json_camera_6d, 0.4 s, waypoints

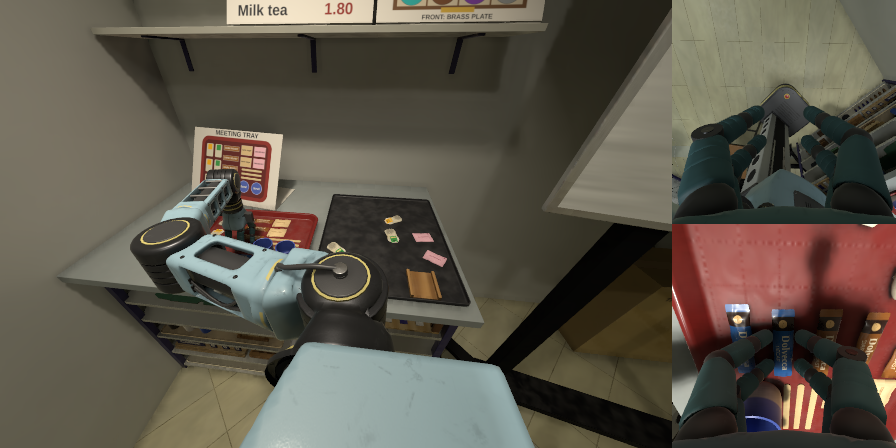R -301 63 737, 0 80 60, 9 -60 80, 22, tips 19 -19 131, 19 19 131, -19 19 131, -19 -19 131. L -246 404 -132, 0 80 60, -63 -47 62, 40, tips 19 28 131, 19 -28 131, -19 -28 131, -19 28 131. Base. Head -83 37. Camera 1314, 0 -80 -60
{"right": {"position": [-0.301, 0.063, 0.737], "rotation": [-0.996, -0.053, 0.068, 0.086, -0.598, 0.797], "gripper": 0.022, "thumb": [0.019, -0.019, 0.131], "index": [0.019, 0.019, 0.131], "middle": [-0.019, 0.019, 0.131], "ring": [-0.019, -0.019, 0.131]}, "left": {"position": [-0.246, 0.404, -0.132], "rotation": [-0.780, 0.370, -0.504, -0.625, -0.467, 0.625], "gripper": 0.040, "thumb": [0.019, 0.028, 0.131], "index": [0.019, -0.028, 0.131], "middle": [-0.019, -0.028, 0.131], "ring": [-0.019, 0.028, 0.131]}, "base": [0.000, 0.000, 0.000], "head": [-1.450, 0.643]}

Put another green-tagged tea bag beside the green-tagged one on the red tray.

{"right": {"position": [-0.301, -0.003, 0.688], "rotation": [-0.996, -0.053, 0.068, 0.086, -0.598, 0.797], "gripper": 0.023, "thumb": [0.019, -0.019, 0.131], "index": [0.019, 0.019, 0.131], "middle": [-0.019, 0.019, 0.131], "ring": [-0.019, -0.019, 0.131]}, "left": {"position": [-0.246, 0.404, -0.132], "rotation": [-0.780, 0.370, -0.505, -0.625, -0.468, 0.624], "gripper": 0.040, "thumb": [0.019, 0.028, 0.131], "index": [0.019, -0.028, 0.131], "middle": [-0.019, -0.028, 0.132], "ring": [-0.019, 0.028, 0.131]}, "base": [0.000, 0.000, 0.000], "head": [-1.450, 0.643]}
